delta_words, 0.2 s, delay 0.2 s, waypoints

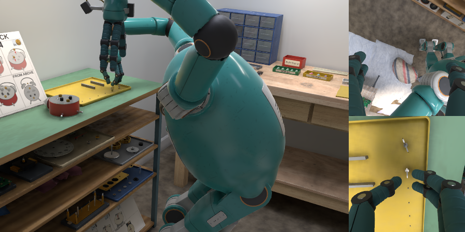R -245 508 1719, 0 100 0, 85 1 -53, 16, tips 0 -17 145, 12 16 146, -12 16 146. L -130 231 991, 0 100 0, 11 0 99, 126, tips 0 75 145, 12 -74 147, -12 -74 147. Base. Camera 559, 2 36 93, 100 -6 0

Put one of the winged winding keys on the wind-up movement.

R right 4 down 18 away 4 tipaway 0 open 1t500500500i500500500m500499499 L right 0 B500500500
